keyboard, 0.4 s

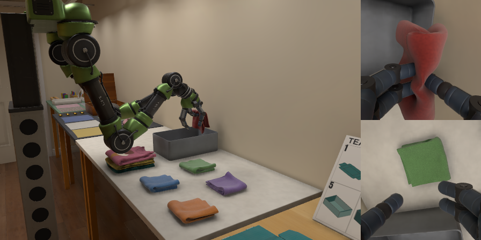R 54 317 1362, 12 99 6, -93 14 -34, 42, tips 0 -30 145, 12 29 147, -12 29 147. L 89 322 1683, 39 87 29, 75 -49 45, 5, tips 0 12 142, 12 -12 145, -12 -9 144. Base. Camera 538, -1 21 98, 100 3 0

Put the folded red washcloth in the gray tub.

R> x1 L> d8 f33 w4 i1 l2 x5
